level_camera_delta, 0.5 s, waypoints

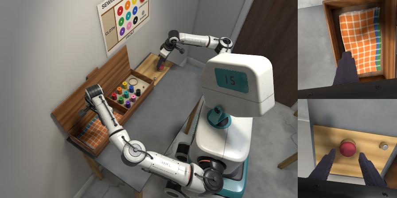R 95 1038 1035, -21 97 14, -55 0 -83, 60. L -219 976 542, 0 100 0, -83 0 55, 0. Base. Camera 1107, 1 81 58, 100 -1 0

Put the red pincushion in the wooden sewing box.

R499537500500500500500 B500500500
